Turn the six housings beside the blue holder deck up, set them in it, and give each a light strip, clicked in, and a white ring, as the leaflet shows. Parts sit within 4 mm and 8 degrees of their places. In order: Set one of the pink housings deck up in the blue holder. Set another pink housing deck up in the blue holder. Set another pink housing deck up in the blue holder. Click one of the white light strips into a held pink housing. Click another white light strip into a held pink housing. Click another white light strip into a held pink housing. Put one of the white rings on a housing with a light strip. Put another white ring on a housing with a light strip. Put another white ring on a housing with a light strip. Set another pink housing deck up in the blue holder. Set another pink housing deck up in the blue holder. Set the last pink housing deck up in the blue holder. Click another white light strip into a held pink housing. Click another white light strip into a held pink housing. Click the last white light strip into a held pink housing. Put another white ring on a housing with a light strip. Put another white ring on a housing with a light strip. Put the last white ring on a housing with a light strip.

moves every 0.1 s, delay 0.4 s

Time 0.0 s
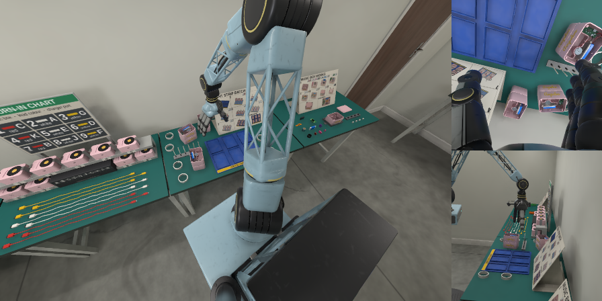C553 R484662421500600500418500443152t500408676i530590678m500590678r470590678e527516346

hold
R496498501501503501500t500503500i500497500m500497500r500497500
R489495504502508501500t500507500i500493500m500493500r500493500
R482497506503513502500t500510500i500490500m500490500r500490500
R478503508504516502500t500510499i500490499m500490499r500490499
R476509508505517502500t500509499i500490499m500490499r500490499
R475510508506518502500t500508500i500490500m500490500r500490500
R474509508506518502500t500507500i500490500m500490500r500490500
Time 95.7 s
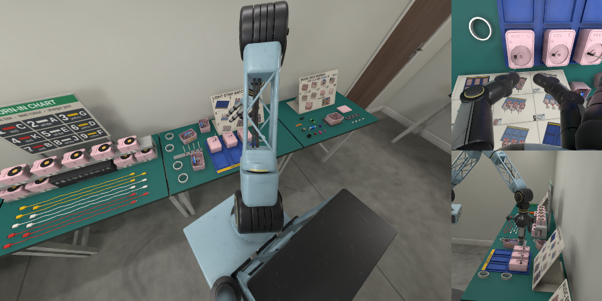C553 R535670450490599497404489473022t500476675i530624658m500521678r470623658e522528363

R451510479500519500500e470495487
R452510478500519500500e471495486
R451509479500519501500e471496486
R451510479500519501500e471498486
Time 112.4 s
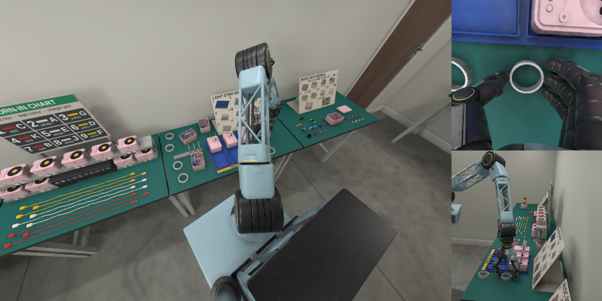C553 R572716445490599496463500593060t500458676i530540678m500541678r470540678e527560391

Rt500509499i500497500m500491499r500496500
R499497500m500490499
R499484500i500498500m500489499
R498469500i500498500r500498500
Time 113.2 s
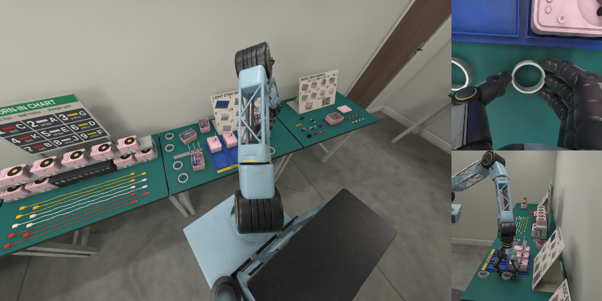C553 R572712445490599496463500593057t500462676i530533678m500542679r470533677e526556388

R475454506501500498500t500503499m500492499
R473457506500500498500i500502500r500501500
R469466508500499497500i500501500m500490498
R465476509500500497500t500506499i500499500m500489498r500499500
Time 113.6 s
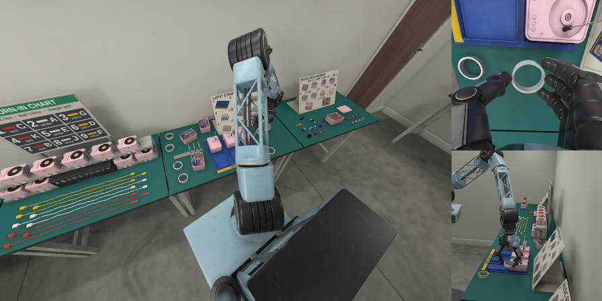C553 R567695446492600497463500593057t500462676i530532678m500542679r470532677e520547382

R459490510501500497500t500508499
R459503509501500496500t500509499r500498500
R470518505i500499500e476511503
R483529502t500508499m500491499
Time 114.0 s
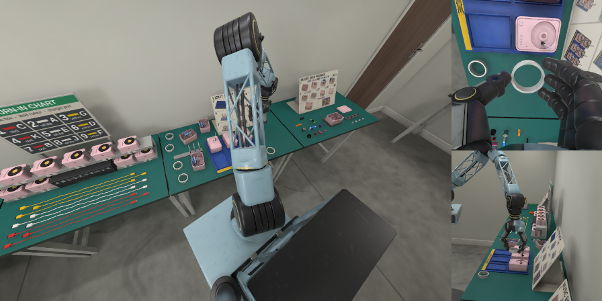C553 R556677449495600499463500593058t500461676i530534678m500542679r470533677e509538373

R494535499t500506499m500491499r500501500
R498536498t500504499i500501500m500492499
R498535498501500500500t500503499i500502500r500502500
R498532498m500492499r500502500
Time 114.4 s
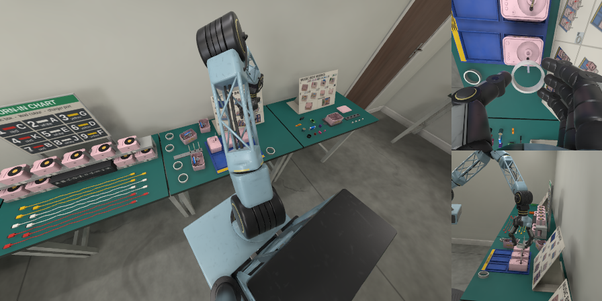C553 R541679452500600499463501593057t500461676i530532678m500542679r470532677e498540372

R498524498
R499515498t500506499i500499500m500490498r500499500
R500506500t500508499m500489498
Rt500509498i500498500r500498500
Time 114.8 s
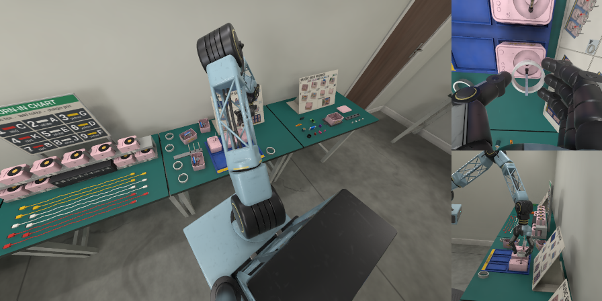C553 R539692452500600499463501593057t500461676i530533678m500542679r470533677e498546376

hold
Rt500507499m500491499
R500500499t500506499i500501500r500501500
R499502499t500505499m500492499e496502501
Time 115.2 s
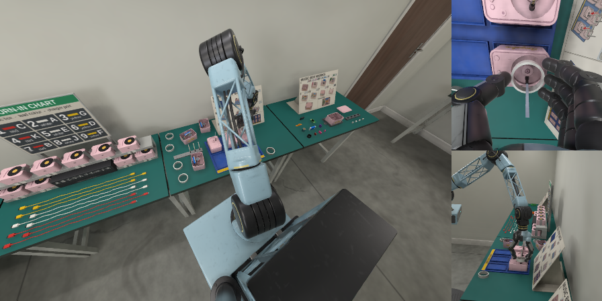C553 R538699452500600500463500593057t500461676i530533678m500541679r470533677e499549379

R499504498t500504499
R499505499
R500505499t500505499m500490498
R499504499t500506499m500489498
R497502499t500507499i500499500r500499500
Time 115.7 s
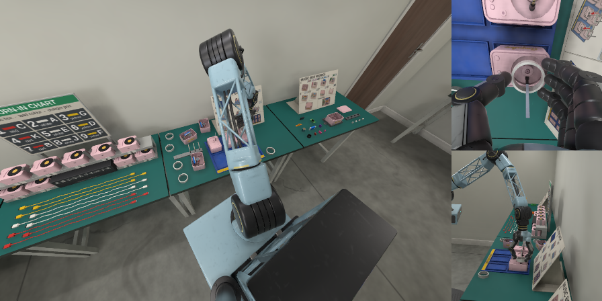C553 R538700451500600500463500593057t500461676i530533678m500542679r470533677e498549379

R498502499
R499503500t500505499m500492499
R500503500t500502500i500501500m500497500r500501500
Rt500499500m500501500
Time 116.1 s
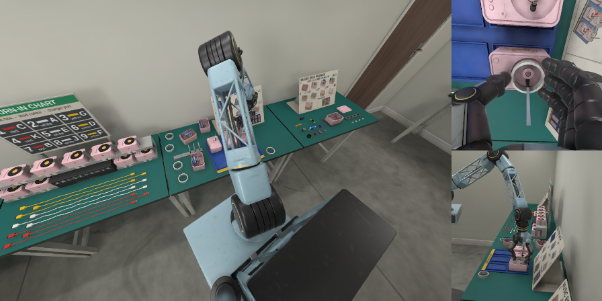C553 R538702451500600500463500593057t500461676i530533678m500541679r470533677e498550380

Ri500502500r500502500
Rt500499500i500502500m500501500r500502500
Rt500499500i500502500r500502500
R500500500t500496500i500504500m500503500r500504500
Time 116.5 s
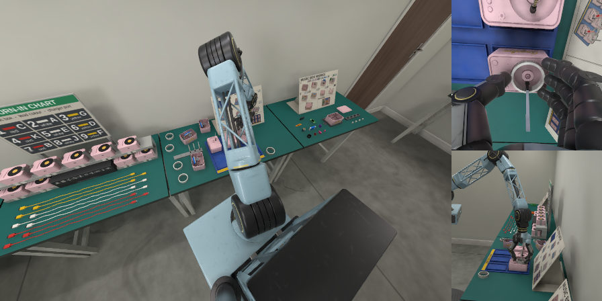C553 R537703451500600500463500593058t500461676i530533678m500542679r470533677e498551380

Rt500493500i500509500m500506500r500509500
Rt500494500i500509500m500504499
Rm500501500r500507501
hold
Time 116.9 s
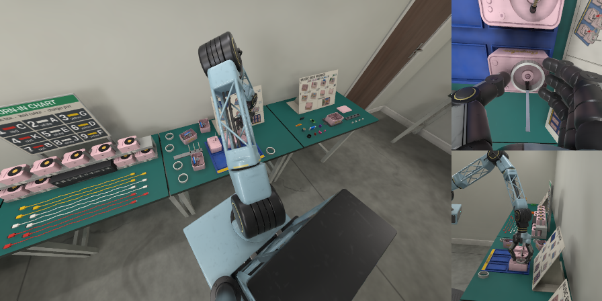C553 R537703451500600500463500593060t500459676i530535678m500543679r470535677e498551380

Rm500498500
Rm500498500
hold
hold
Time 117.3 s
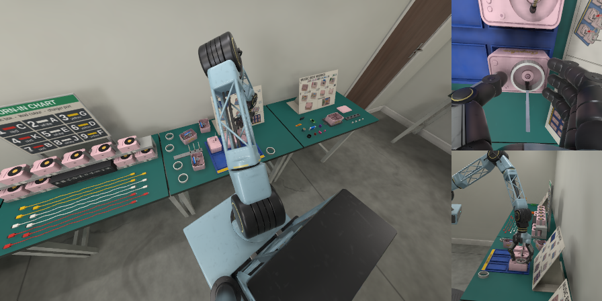C553 R537703451500600500463500593070t500454676i530544678m500547679r470544678e498551380

R500491500
R500479500t500498500i500502501m500501500r500502500
R500462500t500495500i500506501m500504500r500505500
R501451499t500494500i500506500m500505500r500506500
R503448498e497475476
R508454494e500478478
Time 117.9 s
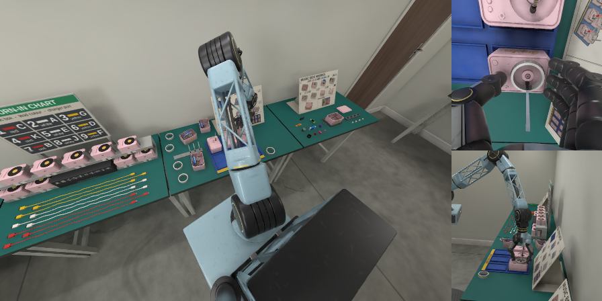C553 R537702451500600500463500593069t500453676i530544678m500545678r470545678e498550380

R520472485499500501500e510482485
R534490476498500502500e521486493
R543505470498500503500e527492499
R544512469498500503500
